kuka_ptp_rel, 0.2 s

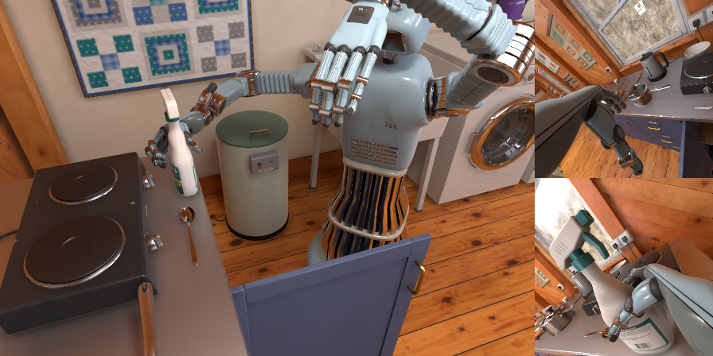R joints -17 72 36 118 58 -23 100, 558 -415 988, 58 77 -26, 80 -61 0, 75, tips 16 37 127, 25 128 127, 6 129 127, -11 129 122, -28 131 106. L joints 137 47 -64 76 79 -98 57, 599 5 1236, 0 0 -100, -100 0 0, 108, tips 16 -23 126, 25 -155 127, 6 -155 127, -11 -156 122, -28 -156 103. Torso joints 242. Camera 1170 177 1512, -70 -38 -60, -46 89 -3

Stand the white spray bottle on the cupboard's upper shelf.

R: GRIP(71.3)
R: SET_index({index_x 0.0, index_y -3.1, index_z 0.0})
R: SET_middle({middle_x 0.0, middle_y -3.1, middle_z 0.0})
R: SET_ring({ring_x 0.0, ring_y -3.1, ring_z 0.0})
R: SET_little({little_x 0.0, little_y -3.5, little_z 0.2})
